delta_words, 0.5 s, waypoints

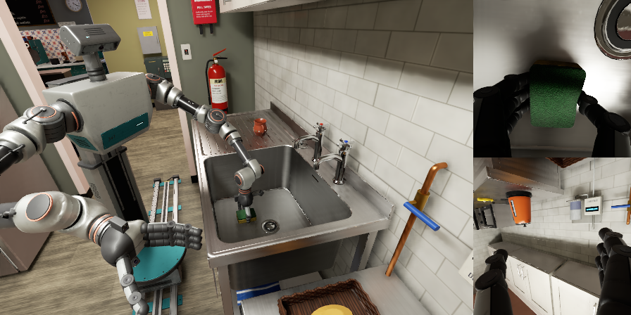R -142 383 268, 89 17 -43, 44 0 90, 126, tips 0 -76 145, 23 74 147, 0 74 147, -23 74 147. L -2 865 893, 0 100 0, 20 0 -98, 59, tips 0 41 145, 23 -36 147, 0 -36 147, -23 -36 147. Base. Camera 886, -3 51 86, 100 6 0

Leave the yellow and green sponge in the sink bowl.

R right 1t500499499i500500500m500500500r500500500 L up 4 open 16t500509499i500488499m500488499r500488499 B500500500
